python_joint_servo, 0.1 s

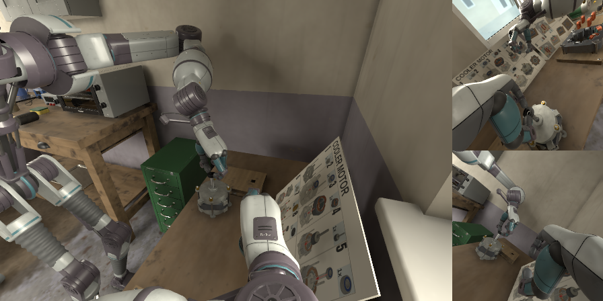R joints 76 30 -42 72 119 -80 -76, 771 -64 170, -9 56 -82, -14 81 57, 19, tips 24 31 133, 25 86 135, 8 54 93. L joints 121 58 -115 128 47 -46 56, 604 137 131, 1 0 -100, -85 53 -1, 11, tips 25 -35 133, 26 -78 136, 9 -56 79. Torso joints 458. Base. Camera 811 -359 535, -27 82 -51, 96 28 -4
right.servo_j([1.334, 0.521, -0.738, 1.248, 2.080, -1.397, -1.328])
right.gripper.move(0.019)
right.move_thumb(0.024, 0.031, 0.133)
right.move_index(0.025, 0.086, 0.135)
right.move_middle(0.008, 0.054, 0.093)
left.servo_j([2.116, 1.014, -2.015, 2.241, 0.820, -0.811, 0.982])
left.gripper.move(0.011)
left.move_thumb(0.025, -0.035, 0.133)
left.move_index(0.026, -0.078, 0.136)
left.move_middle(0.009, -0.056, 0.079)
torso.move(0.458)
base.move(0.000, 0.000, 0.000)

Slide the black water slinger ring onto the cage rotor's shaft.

right.servo_j([1.334, 0.521, -0.738, 1.247, 2.080, -1.397, -1.328])
right.move_thumb(0.024, 0.030, 0.133)
right.move_middle(0.008, 0.055, 0.093)
left.servo_j([2.116, 1.011, -2.034, 2.239, 0.790, -0.793, 1.004])
left.gripper.move(0.000)
left.move_thumb(0.024, -0.041, 0.131)
left.move_index(0.027, -0.072, 0.133)
left.move_middle(0.009, -0.055, 0.080)
